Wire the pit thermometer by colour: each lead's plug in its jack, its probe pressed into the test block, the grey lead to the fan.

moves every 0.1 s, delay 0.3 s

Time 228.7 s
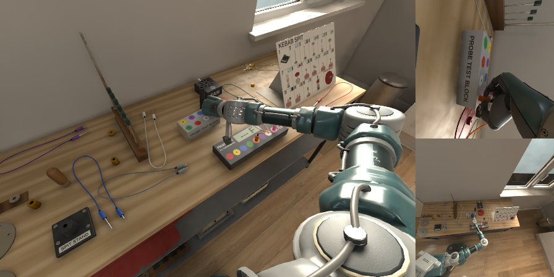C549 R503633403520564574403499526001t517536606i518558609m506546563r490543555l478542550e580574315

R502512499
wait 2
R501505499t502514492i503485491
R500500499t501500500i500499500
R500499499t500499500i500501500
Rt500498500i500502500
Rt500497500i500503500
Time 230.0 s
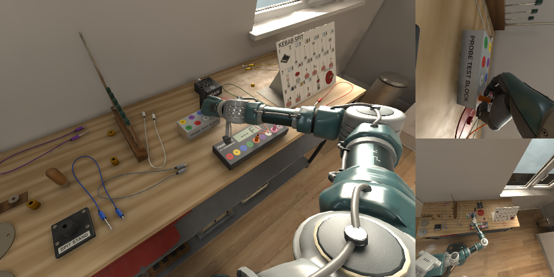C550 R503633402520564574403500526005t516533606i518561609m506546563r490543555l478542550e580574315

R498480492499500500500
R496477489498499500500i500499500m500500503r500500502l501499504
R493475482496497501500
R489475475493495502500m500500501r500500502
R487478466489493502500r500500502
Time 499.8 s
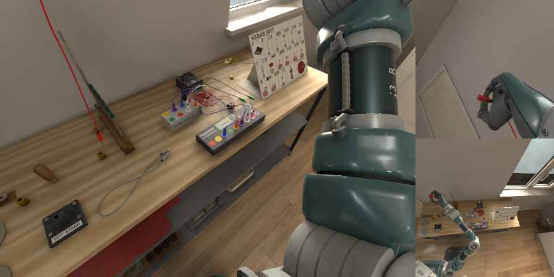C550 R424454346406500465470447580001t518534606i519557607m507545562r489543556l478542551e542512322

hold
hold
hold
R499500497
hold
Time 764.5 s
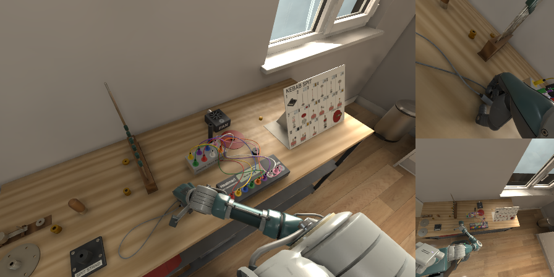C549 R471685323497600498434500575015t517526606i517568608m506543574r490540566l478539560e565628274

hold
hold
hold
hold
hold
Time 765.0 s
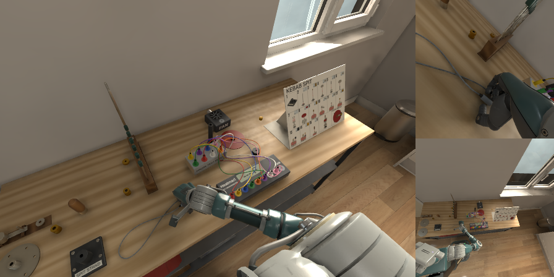C550 R471686323497600498434500575015t517526606i517568608m506543574r490540566l478539560e565628274

hold
Rt500505500i500495500
hold
R500501499
Ri500495500
Rt500501500i500495500
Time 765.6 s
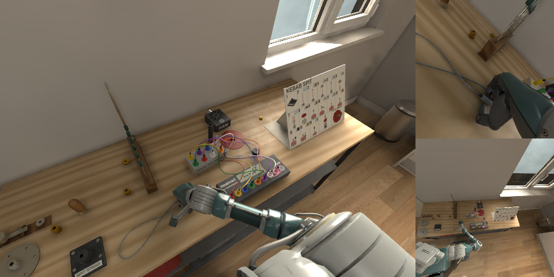C550 R471685323497600498434500575012t517528606i517566608m506543574r490540566l478539560e565628274

R500500498t500501500
Rt500503500i500495500
Rt500503500i500495500
Rt500504500i500495500
Rt500500499i500499499
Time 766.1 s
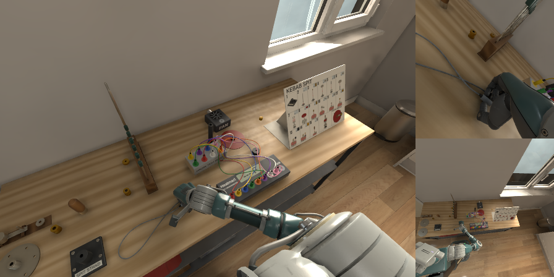C550 R471686323497600498434500575005t517532606i518560608m506543574r490540566l478539560e565628274

Rt501506497i502493496m500500498r500500498l501501499
Rt502512493i503487492m500500497r500500497l501500497
Rt502515492i503485491m500500497
Rt501510495i501490495m500500497r500500497l501500497
Rt501505498i500493497m500500497r500500497l501501497
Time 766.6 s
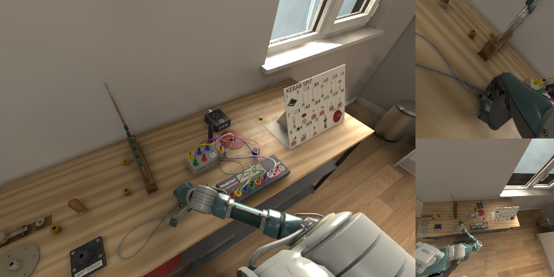C550 R471686323497600498434500575001t517534606i519557607m506543573r490540565l479539559e565628274

Rm500500497
Rt501506498m500500497r500500497l500500498
Rt501507497m500500497l500500498
Rt501509496i502491496m500500497r500501497l500500498
R500499500t501511494i502489494m500500497l500501498
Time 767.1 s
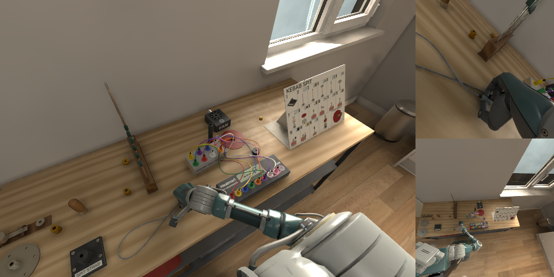C550 R471686323497600498434500575001t517534606i519557608m507544569r490540561l479540555e565628274

R500497499t502513494i503488493m500500497
R499492499t502511495i502489494m500501498r499501498l500501499
R498483498501498500500t501507497i501493496m500501498l500501499
R497474498501495499500
R497468498502492498500m500501499r500502499
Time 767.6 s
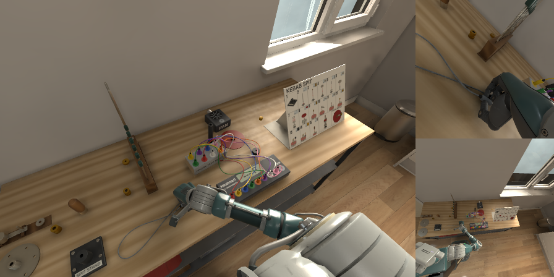C550 R471685323498600498434500575000t517535606i518556608m507544564r490541557l479541552e565628274

R496466498502491498500
R497473497502493498500
R498481498501495498500
R499491498
hold
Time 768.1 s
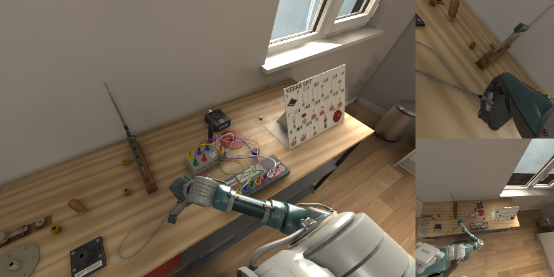C550 R470671323500600500426500568001t517535606i518557608m507545562r490543556l478541551e567625280

hold
hold
R499497499500498501500
R499493499499496501500
R499486500498494502500
R499481499497491503500
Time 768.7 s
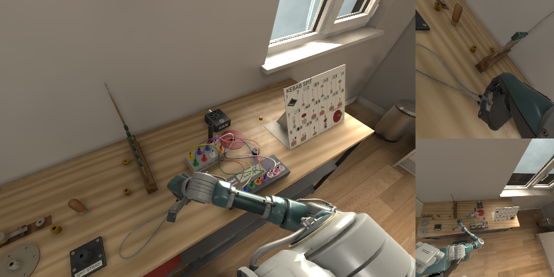C550 R469668322501600501424500565001t517535606i518557608m507545562r490543556l478541551e567624282

R498474500496488503500
R498468500494485503500
R497461501494483503500t502508497i502492496
R496456502494481503500
R495450504495479503500t502510496i502490495
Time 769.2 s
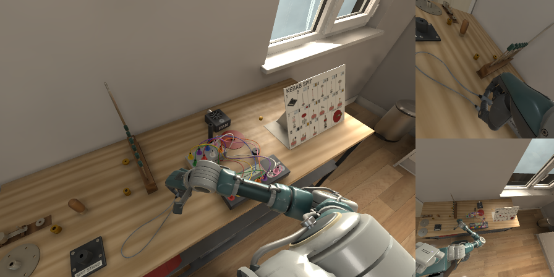C550 R469659322497600496415500553001t517535606i518557608m507545562r490543556l478541551e570619288

R495445506496478502500t501508496i501492495
R495442507498478502500t501510495i501490494
R495440507499479502500t502511494i502489493
R495439508502480502500t502513494i503488493
R495439508505481503500t501511495i502489494
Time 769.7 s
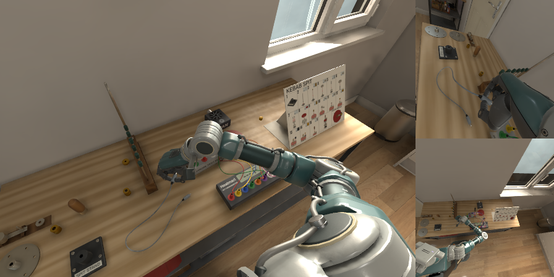C550 R467633324496599487401498517001t517535606i519556608m507545562r490543556l478541551e569605306

R495439507508483504500t501507497i501493496
R496439506510485505500
R497439504512487506500
R498441501513488507500
R499451499511491507500
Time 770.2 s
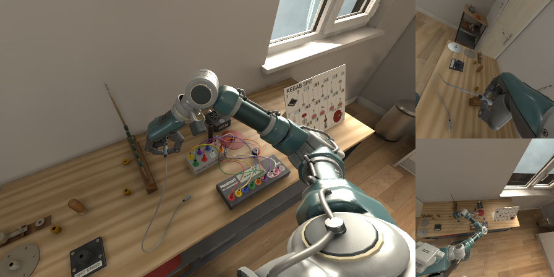C550 R465605329495600495401494487001t517535606i518557608m507545562r490543556l478541551e562597316

R499461498509493506500
R500469498507494505500i502492495
R499469497507495505500i501492496
R500470496507496506500
R500469495507496506500
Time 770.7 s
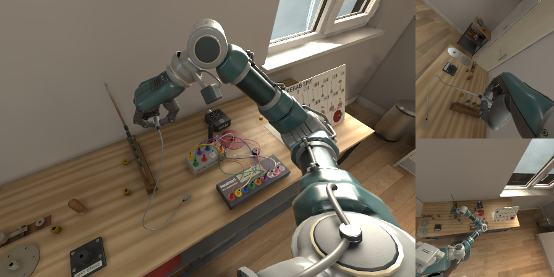C550 R464580330483598512406488469001t517535606i518557608m507545562r490543556l478541551e557587324

R501470495507496506500
R500467495507496506500
R500458492508495509500
R500448488510494511500
R500443483510495511500
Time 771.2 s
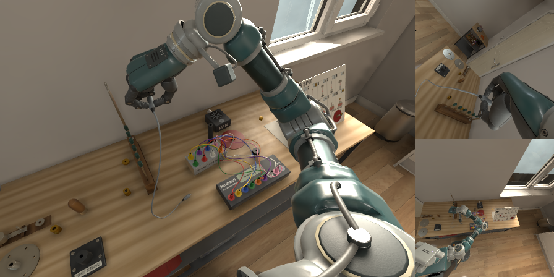C550 R464563329471593524410483459001t517535606i518557608m507545562r490543556l478541551e554581327

R499443480508497510500
R497446477506500508500
R496450474505502507500
R495455472504503505500
R495460473503503503500
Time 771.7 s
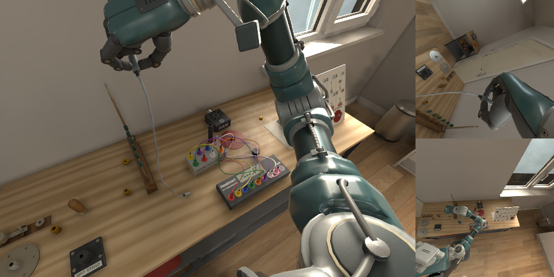C550 R463536322455582535417475451001t517535606i518557608m507545562r490543556l478541551e547568332

R494466474502504502500t502509496i502491495
R494472476501505501500t501510495i502489494
R495479478500505500500t501507497i501492496
R496483482500504499500
R497489486500504499500
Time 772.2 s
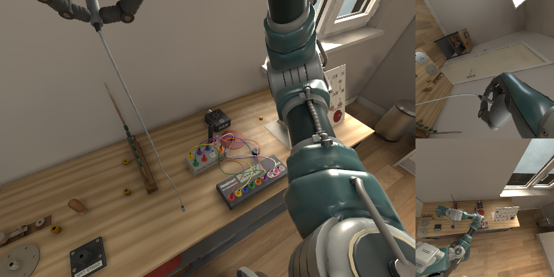C550 R461518311453578541415473454001t517535606i518556608m507545562r490543556l478541551e540553335

R497493490500503500500
R498496494
hold
hold
hold
